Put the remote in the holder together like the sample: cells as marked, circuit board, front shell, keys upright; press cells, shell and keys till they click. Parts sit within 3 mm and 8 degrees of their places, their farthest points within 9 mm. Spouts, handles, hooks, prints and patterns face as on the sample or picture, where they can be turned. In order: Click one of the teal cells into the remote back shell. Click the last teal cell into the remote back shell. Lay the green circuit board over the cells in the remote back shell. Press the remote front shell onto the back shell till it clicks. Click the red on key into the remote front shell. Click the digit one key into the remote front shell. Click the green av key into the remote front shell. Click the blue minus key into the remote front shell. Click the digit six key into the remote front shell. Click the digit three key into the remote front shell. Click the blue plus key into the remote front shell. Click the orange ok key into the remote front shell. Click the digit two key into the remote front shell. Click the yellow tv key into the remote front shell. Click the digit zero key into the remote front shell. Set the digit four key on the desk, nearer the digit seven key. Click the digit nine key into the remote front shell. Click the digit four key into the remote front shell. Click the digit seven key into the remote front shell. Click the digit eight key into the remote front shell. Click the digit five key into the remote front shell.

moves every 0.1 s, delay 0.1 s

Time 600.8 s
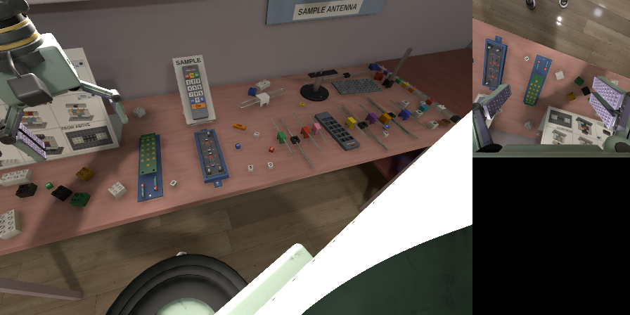C552 R436567311500600500419500441120e416536229

hold
B502497500
B508490500
B515480500
B521472500
B525467500
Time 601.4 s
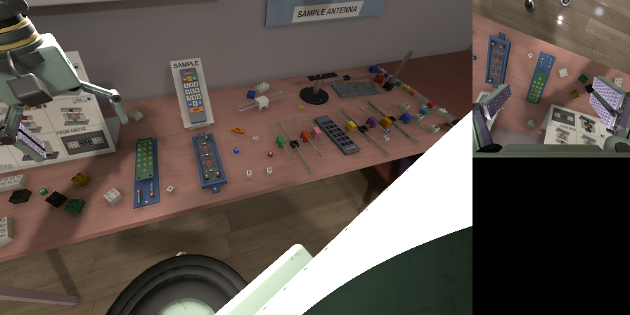C552 R436567311500600500419500441120e416536229

B526466500
B524468500
B519474500
B513483500
hold
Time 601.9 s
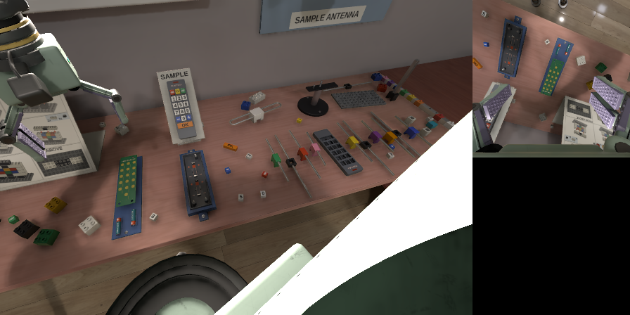C552 R436567311500600500419500441120e416536228

hold
hold
hold
hold
hold
